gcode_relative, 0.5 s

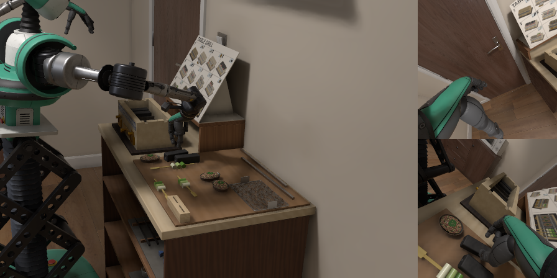R 456 -259 891, -1 0 -100, 5 100 0, 17, tips 14 24 124, 15 70 125, 6 44 74, -10 40 66, -21 39 59. L 364 497 1189, 0 0 -100, -100 0 0, 96, tips 15 12 123, 21 -106 124, 4 -106 125, -13 -107 122, -28 -104 102. Base. Camera -363 -1726 1525, 51 79 -34, 84 -53 5

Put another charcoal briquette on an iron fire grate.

T1 G91 G1 X-0.8 Y-0.9 Z-19.8 A0.0 B0.0 C1.0 S21.1
T1 M100 (thumb) 0.9 -2.8 0.0
T1 M100 (index) 0.1 2.5 0.2
